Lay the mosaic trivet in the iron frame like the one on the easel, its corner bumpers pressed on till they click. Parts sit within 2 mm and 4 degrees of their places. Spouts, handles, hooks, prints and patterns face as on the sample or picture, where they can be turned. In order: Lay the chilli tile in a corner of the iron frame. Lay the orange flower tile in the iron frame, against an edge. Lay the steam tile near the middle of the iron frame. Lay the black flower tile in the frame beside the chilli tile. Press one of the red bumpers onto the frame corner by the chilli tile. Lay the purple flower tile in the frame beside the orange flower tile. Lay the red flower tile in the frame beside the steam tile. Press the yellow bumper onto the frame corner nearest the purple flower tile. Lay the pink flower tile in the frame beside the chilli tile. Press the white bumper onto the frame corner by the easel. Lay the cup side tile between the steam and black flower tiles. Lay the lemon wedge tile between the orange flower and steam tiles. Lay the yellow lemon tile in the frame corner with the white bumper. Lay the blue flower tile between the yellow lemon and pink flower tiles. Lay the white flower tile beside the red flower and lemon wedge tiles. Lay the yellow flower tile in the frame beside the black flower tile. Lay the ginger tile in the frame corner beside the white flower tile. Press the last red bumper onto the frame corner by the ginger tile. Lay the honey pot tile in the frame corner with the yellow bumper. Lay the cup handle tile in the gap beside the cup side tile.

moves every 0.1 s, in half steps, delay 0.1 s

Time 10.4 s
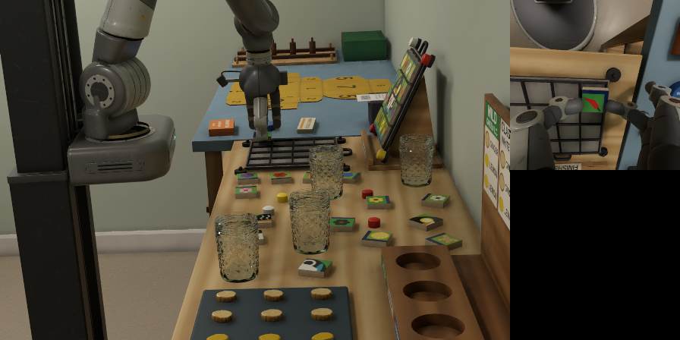C517 R499632746501600505506495600035t500469658i530595676m500528661r470595676e457495685

R499518498
R500512500
hold
hold
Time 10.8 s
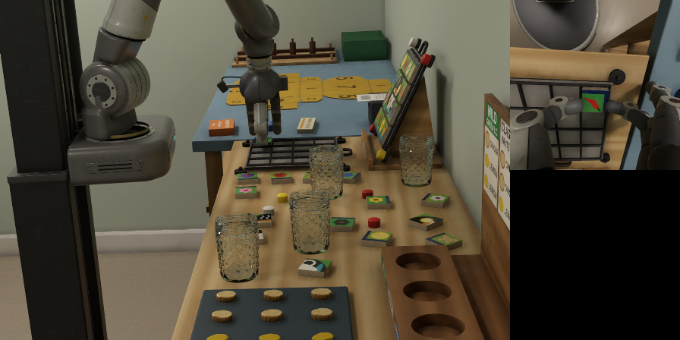C517 R499635746500600504506496600035t500469658i530595676m500528661r470595676e459496685

R500500500500498500500t500509496m500485494
Rt500503499m500495498
Rt500499500m500501500
Rt500497500m500502500
